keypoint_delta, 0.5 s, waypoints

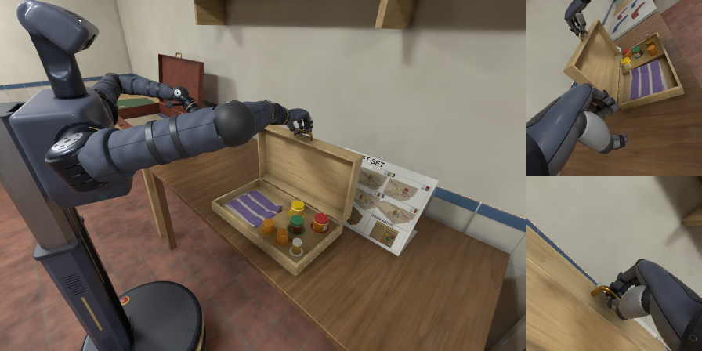R 155 348 918, 47 84 25, 55 -51 66, 0, tips 16 41 123, 21 52 124, 4 52 124, -13 53 122, -28 51 110. L -256 445 1093, 16 98 -8, -89 18 42, 42, tips 15 -19 125, 21 -75 126, 4 -75 125, -13 -76 122, -28 -78 109. Base. Camera 708, 1 51 86, 100 -2 0

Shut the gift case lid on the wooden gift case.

R415521416498501498498501499t500511496i499493497m500498499r501494497l500500500 L500500499503499498495501502t500499500i500500500l500500500 B500500500
